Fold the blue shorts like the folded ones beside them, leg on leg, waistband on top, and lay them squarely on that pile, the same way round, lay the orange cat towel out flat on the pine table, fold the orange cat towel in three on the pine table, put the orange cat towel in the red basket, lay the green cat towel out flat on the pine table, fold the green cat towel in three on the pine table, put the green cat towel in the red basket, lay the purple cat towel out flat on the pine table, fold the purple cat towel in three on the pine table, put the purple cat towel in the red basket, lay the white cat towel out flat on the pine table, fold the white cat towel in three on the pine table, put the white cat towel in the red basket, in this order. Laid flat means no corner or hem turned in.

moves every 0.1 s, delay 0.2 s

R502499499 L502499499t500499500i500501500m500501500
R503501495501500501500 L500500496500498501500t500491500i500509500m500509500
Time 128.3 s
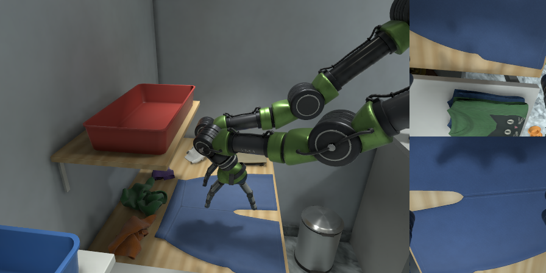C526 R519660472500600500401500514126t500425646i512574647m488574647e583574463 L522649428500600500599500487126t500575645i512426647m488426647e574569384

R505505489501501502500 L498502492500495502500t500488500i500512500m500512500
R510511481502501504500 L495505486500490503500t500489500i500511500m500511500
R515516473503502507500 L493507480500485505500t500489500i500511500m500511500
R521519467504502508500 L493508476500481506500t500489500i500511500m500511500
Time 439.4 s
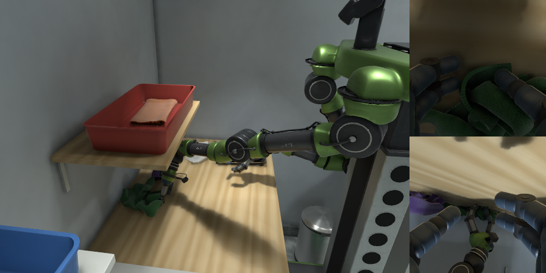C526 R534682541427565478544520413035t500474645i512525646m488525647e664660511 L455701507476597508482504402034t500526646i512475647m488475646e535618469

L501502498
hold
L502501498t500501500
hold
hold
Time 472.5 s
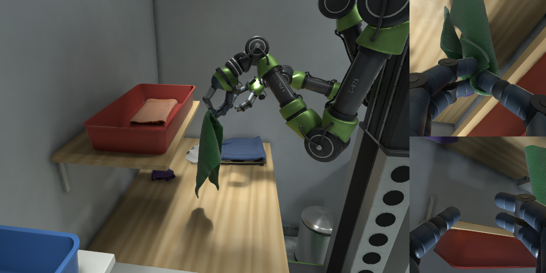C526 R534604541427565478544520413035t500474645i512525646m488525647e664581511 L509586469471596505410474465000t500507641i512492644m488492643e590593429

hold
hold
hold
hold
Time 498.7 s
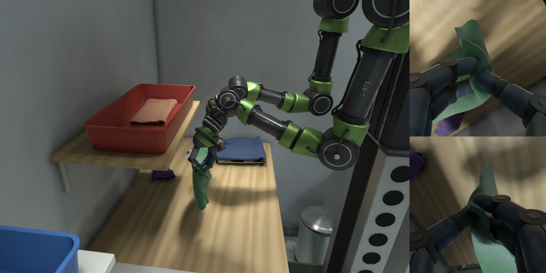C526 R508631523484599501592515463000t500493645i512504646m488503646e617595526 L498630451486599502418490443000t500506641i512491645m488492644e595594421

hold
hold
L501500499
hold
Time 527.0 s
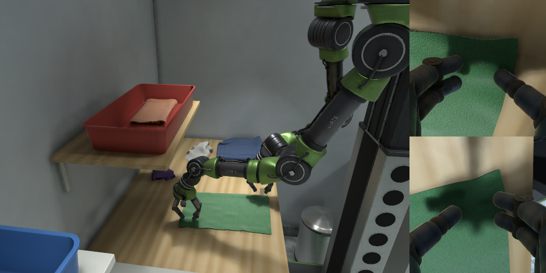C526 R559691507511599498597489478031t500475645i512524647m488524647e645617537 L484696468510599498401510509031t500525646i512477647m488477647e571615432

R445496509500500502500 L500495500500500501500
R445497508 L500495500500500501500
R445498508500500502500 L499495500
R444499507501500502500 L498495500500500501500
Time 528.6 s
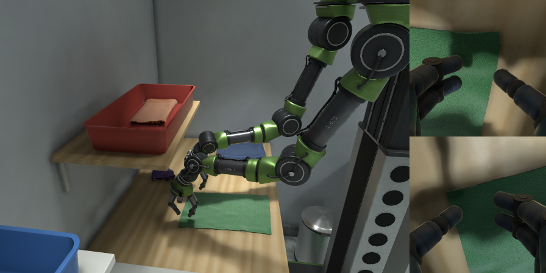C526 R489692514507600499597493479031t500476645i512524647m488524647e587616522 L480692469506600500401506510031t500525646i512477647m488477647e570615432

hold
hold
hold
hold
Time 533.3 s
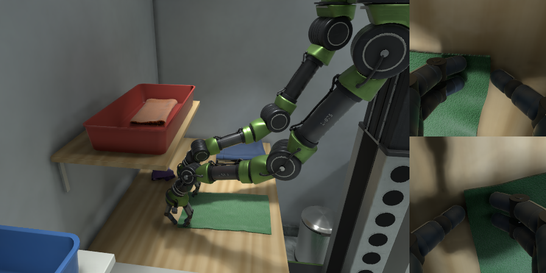C526 R482702512508600499598492483024t500479646i512520647m488520647e574611520 L476702465508600499401508511024t500521645i512481647m488480647e563611433

R503502500t500505500i500495500m500494500 Lt500496500i500505500m500505500
Rt500505500i500495500m500494500 Lt500496500i500505500m500505500
Rt500505500i500495500m500494500 Lt500496500i500505500m500505500
Rt500505500i500495500m500494500 Lt500496500i500506500m500506500
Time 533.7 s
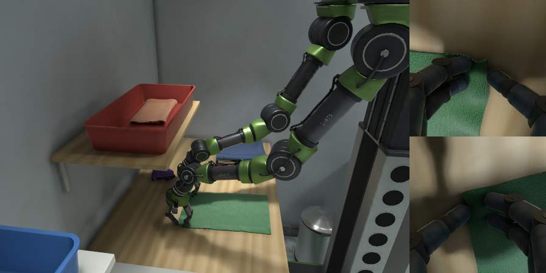C526 R482702512508600499598492483014t500485646i512515647m488516647e574611520 L476702465508600499401508511016t500517645i512485647m488484647e563611433

Rt500506500i500495500m500494500 Lt500496500i500506500m500506500
Rt500506500i500495500m500494500 L501502500t500496501i500506500m500506500
Rt500507499i500494500m500493499 Lt500496501i500506500m500506500
Rt500503499i500494500m500498499 L501502500t500495500i500506500m500506500
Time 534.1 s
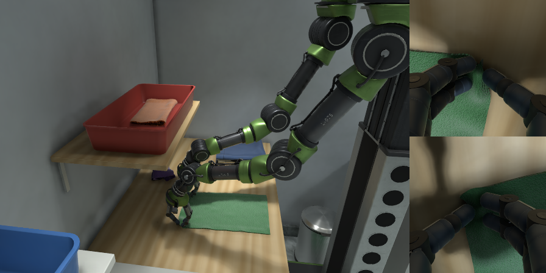C526 R483701512508600499598492483005t500489646i512511647m488511647e574611520 L476702465508600499401508511006t500513645i512490647m488488647e563611433

Rt500504498i500498499m500496498 Lt500494499i500506499m500506499
Rt500516492i500489495m500487494 L501502500t500493499i500506499m500507499
R501502500t500527484i500480489m500478489 Lm500507499
Rt500534477i500474485m500471485 L501502499t500493497i500506497m500506497
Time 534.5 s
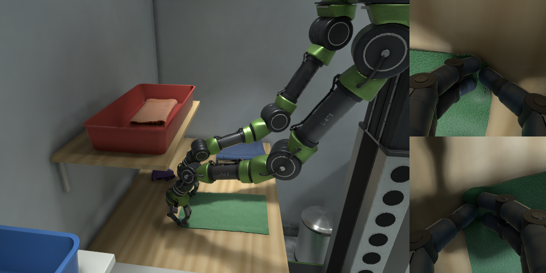C526 R483701512508600499598492483002t500490647i512509648m488510648e574611520 L476701465508600499401508511000t500509646i512495648m488493647e563611433

Rm500472485 L501502499t500481489i500517492m500516492
R502502500t500531479m500474486 Lt500470480i500526485m500525485
Rt500524483i500478488m500480488 Lt500469478i500527484m500527484
L502500499t500472480
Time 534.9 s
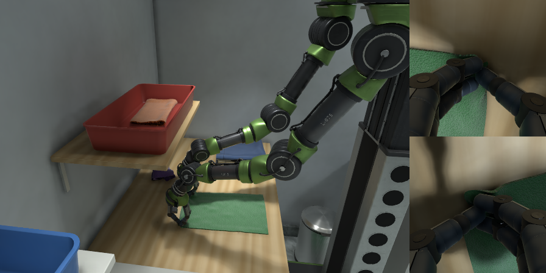C526 R483702512508600499598492483000t500499642i512505645m488502644e574611520 L476701465508600499401508511000t500505645i512497647m488495647e563611433

Lt500476483m500523486
Lt500480486i500516489m500519488
Lt500483488i500514491m500516491
hold
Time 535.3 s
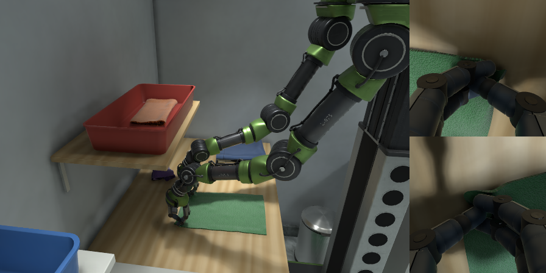C526 R482702512508600499598492483000t500500642i512505645m488501644e575611520 L476702465508600499401508511000t500493639i512509641m488505642e563611433

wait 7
L501499500
R502499500t500517488i500484491m500488492 L501498500t500490493i500507495m500509494
R502498500500500501500t500497498i500502498m500506499 L501497500500500501500t500510502i500487502m500490501
R502497500t500476503i500519501m500523502 L502497500t500527506i500471505m500474504
R502497500500500502500t500474504i500521502m500522503 L502496500500499502500t500532506i500466505m500468504
R501496500500500502500t500471504i500524502m500522503 L502496500500499502500
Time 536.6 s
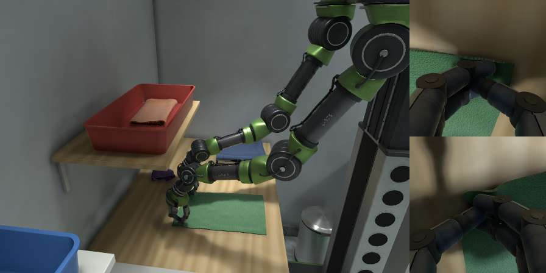C526 R483702512508600499598492483000t500499641i512505645m488502644e575611520 L476701465508600499401508511000t500495639i512507642m488504642e563611433

R502496500500501502500t500486501i500515501 L501496500501500503500t500529507
R501496500500501503500t500495500i500510500 L501496500t500512502i500488501m500490501
R502496500i500502500 L502497500501500502500
R502496500500500502500i500499500 L502496500500499502500
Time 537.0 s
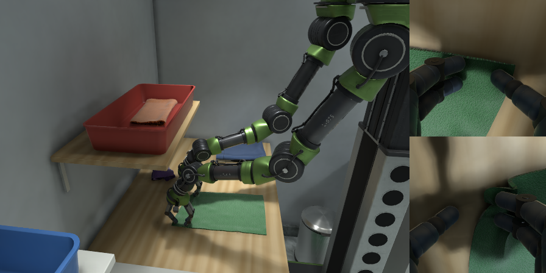C526 R483701512506600499598494483039t500470645i512528646m488525646e577612520 L476700465506600499401506510031t500524645i512476646m488475646e565612432

Ri500497500
R501497500500500502500 L501497500500500501500
R501497499 L501497499500500501500
hold
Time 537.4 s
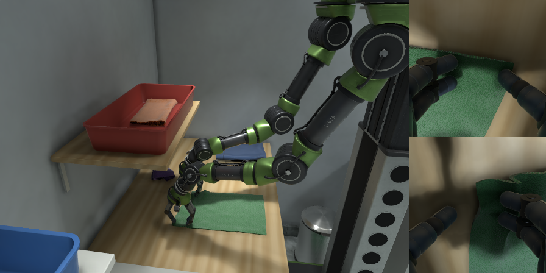C526 R483700512504600499598496482042t500470645i512530646m488528647e579613521 L477699465503600499401503510040t500529646i512472646m488472646e567613432

L502498499500500501500
hold
hold
hold
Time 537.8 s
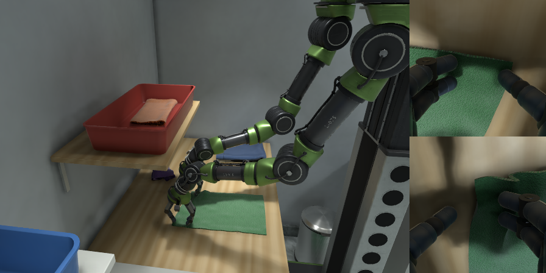C526 R483699512502600499598498482041t500470645i512529646m488528647e580614521 L477699465503600499401503510041t500529646i512472646m488472646e568614431

hold
R503497500
R506495500500500499500 L501500501
R510493499500499498500 L501500502
R512492498500499497500
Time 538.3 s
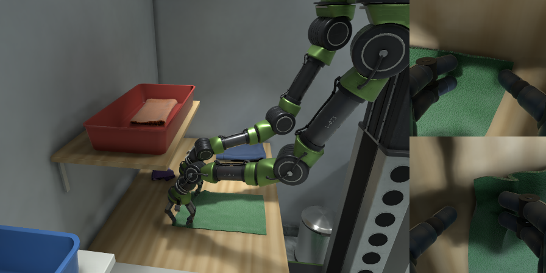C526 R484699512503600499598497482041t500470645i512529646m488528647e581614521 L477699465502600499401502510041t500529646i512472646m488472646e569614431

R514493498500500495500 L501499503
R515494497500500494500 L501500503501500501500
R515498498500500495500 L501502503
R514502498500500496500 L501504502
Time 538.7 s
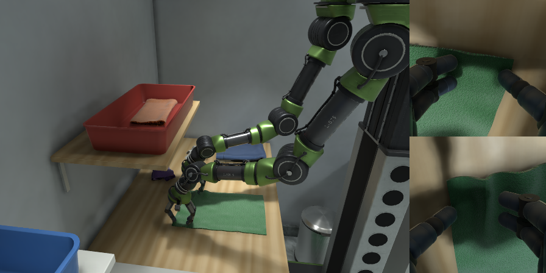C526 R488697512507600499598493483041t500470645i512529646m488528647e583615521 L477699466502600499401502510041t500529646i512472646m488472646e568614432

R511506498499500497500 L501504501
R507509499 L501504501
R504509499 L501503500
R502507500 L501503500
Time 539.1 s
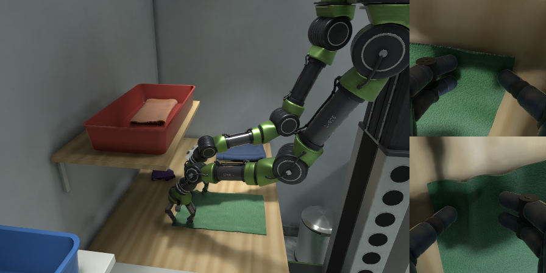C526 R492698511511599499598489483041t500470645i512529646m488528647e585616521 L477700466501600500401501510041t500529646i512472646m488472646e568614432

hold
hold
Lt500501500
hold
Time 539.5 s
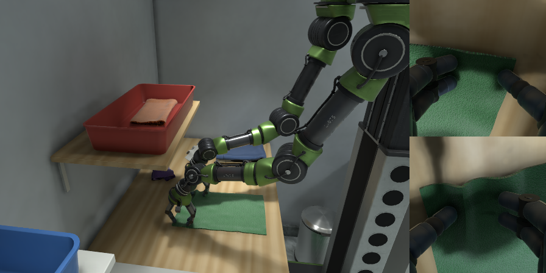C526 R493700511512599498598488483041t500470645i512529646m488528647e585616521 L477701466501600500401501510041t500529646i512472646m488472646e568613432

hold
R501500500
R501502500 L501501500
R501503500
R501503500 Lt500501500i500500501
R500503500
R497502500t500500501 L501500500
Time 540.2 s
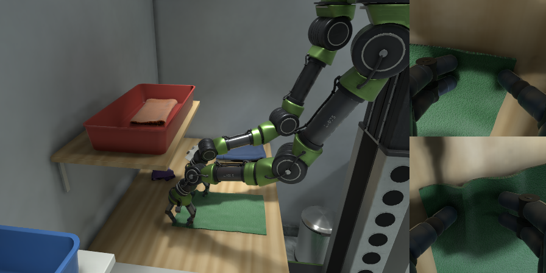C526 R492701511512599498598488483041t500470645i512529646m488528647e584615521 L477701466501600500401501510041t500529645i512472646m488472646e567613432

R494502501 Lm500500501
R490501501 Lt500501500
R487501502t500496501 Li500499500
R484501502 L501501499m500499500
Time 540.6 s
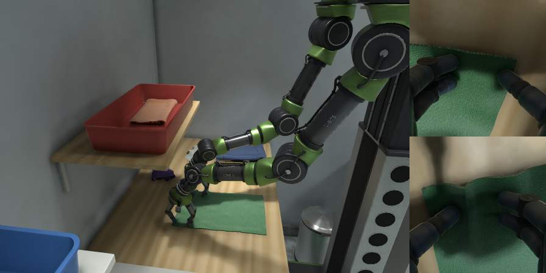C526 R491701511511599498598489483038t500473645i512529646m488528647e583615521 L477701466501600500401501510041t500530645i512472647m488472646e567613432

R485501503t500494501
R487501503
R491501502t500494501 Li500499500
Rt500493502 L501500500
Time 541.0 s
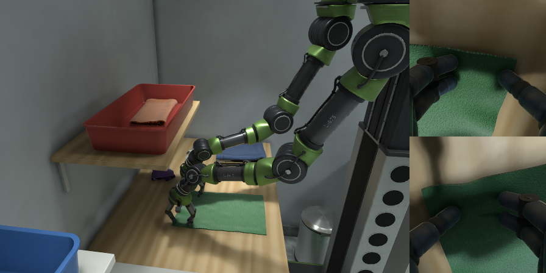C526 R486701512511599498598488483038t500473645i512529646m488528647e576612520 L477701466501600500401501510041t500530645i512472647m488472647e567613432

hold
hold
hold
Rt500495501 Lt500501501
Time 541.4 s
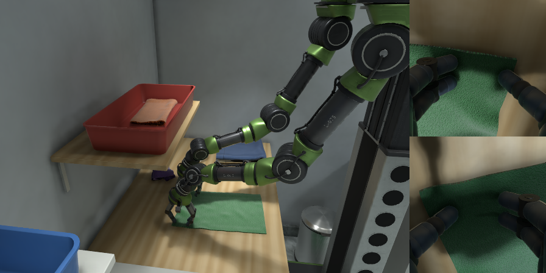C526 R483701512511599499598489483041t500470646i512529646m488528647e574611520 L477701466501600500401501510041t500530645i512472647m488472647e567613432

R501501501500500500500
R501499501501500502500
R500498501501500503500
R498498501501500505500 Li500499500
R496498502t500498500 Lt500501500
R494499502500500504500
